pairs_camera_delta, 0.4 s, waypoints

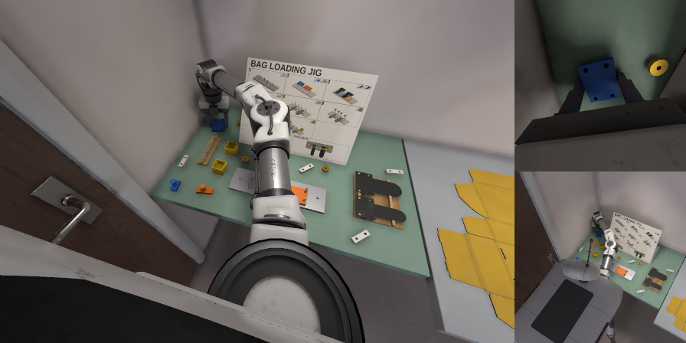R -168 -207 825, -1 60 80, 100 -1 2, 60. Base. Camera 1375, 0 -59 -81

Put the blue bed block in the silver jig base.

position x=+0 y=-2 z=-2 grip=-15 | base forward=+0 left=+0 turn_left=+0.0
